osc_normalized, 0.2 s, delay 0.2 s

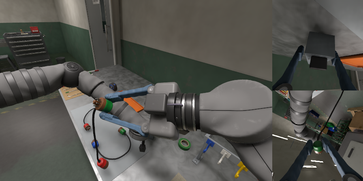R 378 -14 393, -24 92 -31, -72 -38 -57, 29. L 670 27 38, 68 18 -71, -26 97 0, 88. Camera 242 -210 589, 65 54 -53, 65 -76 2

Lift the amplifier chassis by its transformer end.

[0.000, 0.000, 0.000, 0.000, 0.000, 0.000, 1.00, -0.002, -0.001, -0.002, 0.000, 0.000, 0.000, -0.41]
